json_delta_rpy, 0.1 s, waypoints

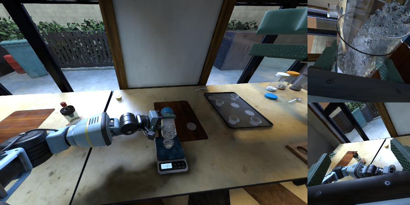R 424 -135 471, 56 83 -7, 76 -54 -36, 110. L 570 -31 96, 40 -87 -28, -9 27 -96, 66. Base. Head 7 39. Camera 223 10 496, 77 9 -63, 12 -99 0

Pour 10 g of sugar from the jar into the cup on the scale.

{"right": {"position": {"x": -0.7, "y": -0.3, "z": 0.2}, "rotation": {"roll": -0.1, "pitch": 0.1, "yaw": 0.0}}, "left": {"position": {"x": -0.2, "y": 0.0, "z": 0.9}, "rotation": {"roll": 0.2, "pitch": -0.7, "yaw": -0.1}, "grip": 0.50}, "base": {"forward": 0.7, "left": -0.2, "turn_left": 0.0}, "head": {"pan": -0.2, "tilt": 0.1}}
